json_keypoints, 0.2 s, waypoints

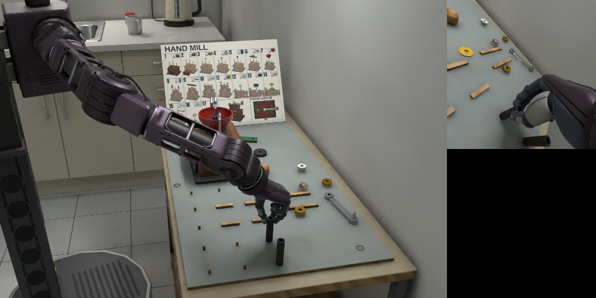R 397 -615 74, 0 1 -100, 100 -9 0, 8, tips 13 27 105, 20 47 105, 6 49 106, -8 34 51, -17 34 46. Base. Camera -45 -1274 656, 39 79 -46, 90 -45 0
{"arm": {"points": [397.4, -616.7, 193.7, 382.9, -614.2, 73.8, 411.2, -616.8, 73.7], "thumb": [13.3, 27.1, 104.7], "index": [19.8, 47.0, 105.3], "middle": [5.8, 49.4, 105.5], "ring": [-8.3, 33.8, 50.6], "little": [-17.4, 33.6, 45.6]}, "base": [0.0, 0.0, 0.000]}

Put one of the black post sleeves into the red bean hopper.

{"arm": {"points": [398.1, -616.8, 226.8, 387.8, -614.6, 106.8, 407.7, -616.5, 106.8], "thumb": [13.3, 35.4, 102.4], "index": [18.9, 43.1, 103.9], "middle": [5.4, 43.9, 103.4], "ring": [-8.3, 34.8, 48.6], "little": [-16.8, 33.8, 45.2]}, "base": [0.1, 0.1, 0.000]}
